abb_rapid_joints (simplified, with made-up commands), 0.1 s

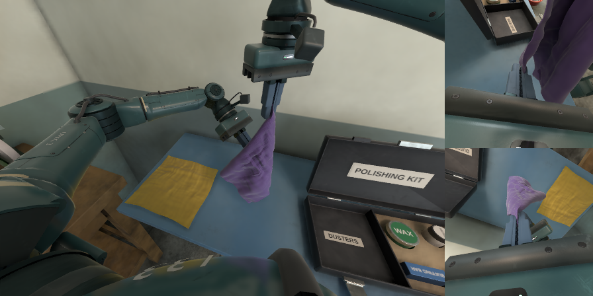R joints 115 4 -84 75 112 -103 -143, 426 43 367, 1 -1 -100, -61 79 -1, 2. L joints 82 37 -86 78 136 -74 -82, 485 68 200, -30 -74 -60, -92 39 -2, 2. Torso joints 435. Base. Head 20 41. Camera 108 29 531, 71 26 -66, 35 -94 0
T_ROB_R: MoveAbsJ [114.5,4.1,-84.1,75.3,111.7,-103.4,-142.5], v10, fine, tool0;
T_ROB_R: g_MoveTo 1.9;
T_ROB_L: MoveAbsJ [82.4,37.4,-86.1,77.9,136.3,-74.3,-82.1], v10, fine, tool0;
T_ROB_L: g_MoveTo 1.9;
Set_torso [434.8];
Set_base [0.0,0.0,0.0];
Set_head [20.2,41.3];

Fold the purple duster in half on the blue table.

T_ROB_R: MoveAbsJ [114.4,9.6,-84.0,82.9,112.8,-102.9,-140.4], v400, fine, tool0;
T_ROB_R: g_MoveTo 0.4;
T_ROB_L: MoveAbsJ [87.0,29.7,-88.0,72.6,132.0,-79.2,-81.9], v400, fine, tool0;
T_ROB_L: g_MoveTo 0.1;
Set_base [-0.2,-0.1,0.0];
Set_head [20.0,41.3];
